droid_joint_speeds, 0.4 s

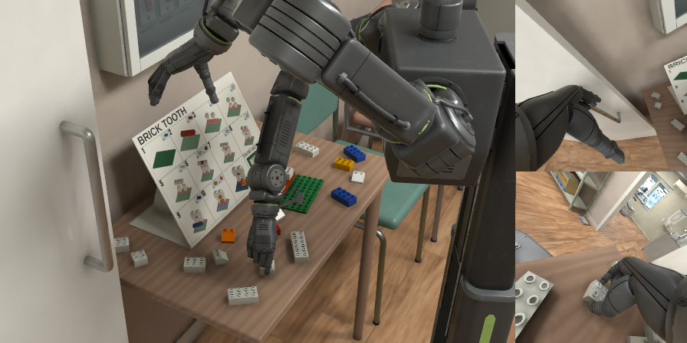R joints 57 39 -118 94 85 -14 -44, 335 -94 18, 0 0 -100, -1 100 0, 17, tips 13 18 104, 13 59 105, 5 37 57, -8 34 51, -17 34 46. L joints 138 28 -115 117 90 -68 86, 471 53 517, 0 0 -100, -100 0 0, 81, tips 13 10 103, 18 -89 104, 3 -90 105, -11 -90 102, -24 -88 86. Torso joints 812. Base. Camera 248 1093 1058, 8 -83 -55, -100 -10 0

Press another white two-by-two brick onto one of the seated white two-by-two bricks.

[-0.31, 0.62, 0.54, 0.54, -1.29, -0.20, 1.38, 0.97, 0.000, 0.000, 0.000, -0.001, 0.002, 0.000, 0.000, 0.000, 0.000, 0.000, 0.002, -0.004, 0.000, 0.000, 0.000, 0.00, 0.00, 0.00, 0.01, 0.00, 0.00, 0.01, 0.00, 0.000, 0.000, 0.000, 0.000, 0.000, 0.000, 0.000, 0.000, 0.000, 0.000, 0.000, 0.000, 0.000, 0.000, 0.000, 0.000, 0.000, 0.000, 0.000]
